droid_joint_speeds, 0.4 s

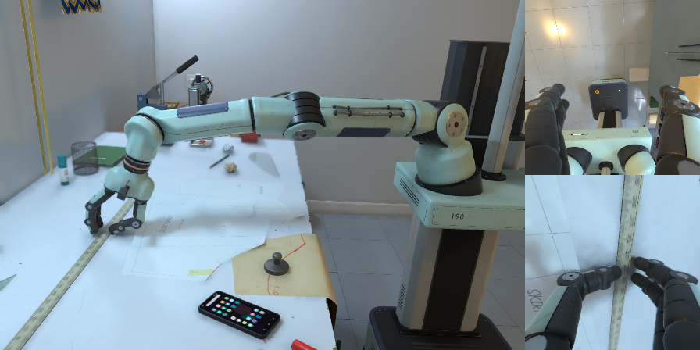R joints 63 64 -58 27 28 71 -14, 247 -1049 11, -1 -34 -94, -1 -94 34, 18, tips 0 4 168, 15 44 178, -15 44 178. L joints -44 37 -8 80 -39 91 105, 527 -73 295, 0 0 -100, 0 -100 0, 152, tips 0 92 177, 15 -91 178, -15 -91 178. Torso joints 489. Camera 1205 -692 526, -94 0 -35, -1 100 4

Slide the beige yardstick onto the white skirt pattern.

[0.01, 0.01, 0.00, -0.01, 0.00, 0.00, 0.00, 0.91, 0.000, -0.009, 0.007, 0.000, -0.029, 0.000, 0.000, -0.030, 0.000, 0.00, 0.00, 0.00, 0.00, 0.00, 0.00, 0.00, 0.00, 0.000, 0.000, 0.000, 0.000, 0.000, 0.000, 0.000, 0.000, 0.000, 0.000]
